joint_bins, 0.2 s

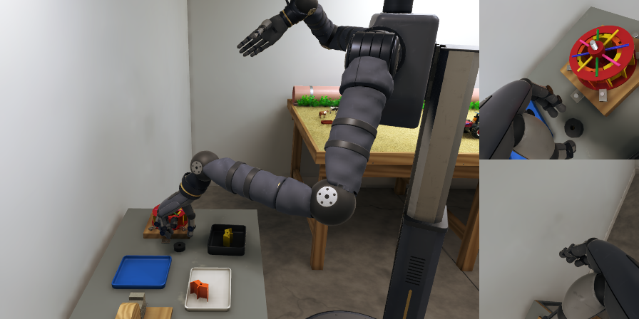R joints 86 46 -61 132 -122 89 -26, 501 -79 1359, 43 77 -47, 68 -62 -38, 96, tips 15 -12 123, 21 106 124, 4 106 125, -13 107 122, -28 104 102. L joints -1 38 -4 99 26 -66 24, 478 396 907, -12 -3 -99, -97 -22 12, 42, tips 15 -19 124, 23 -75 125, 6 -76 126, -10 -40 66, -22 -39 59. Torso joints 867. Camera -30 1127 1468, 39 -84 -37, -91 -42 2

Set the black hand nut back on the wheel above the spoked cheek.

128 128 128 128 128 128 128 255 128 128 128 128 128 128 128 128 128 128 128 128 128 128 128 129 126 126 122 126 133 127 115 128 128 128 128 128 128 128 128 128 128 128 128 128 128 128 128
